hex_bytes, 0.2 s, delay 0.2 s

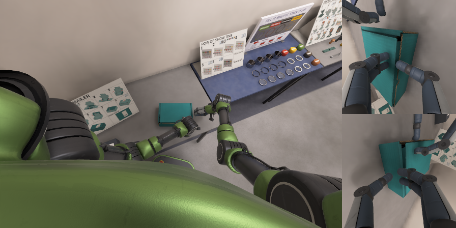R 182 922 387, -74 67 0, -67 -74 0, 11, tips 0 -23 145, 12 5 142, -12 7 142. L 98 931 318, 0 79 61, 0 61 -79, 14, tips 0 2 135, 12 -29 146, -12 -29 147. Base. Camera 1015, 0 92 39, 100 0 0

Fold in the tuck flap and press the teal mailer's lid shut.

800800800800800800CB080080080080080080080080080080080080080080080071B800800800800800800800800800800800800
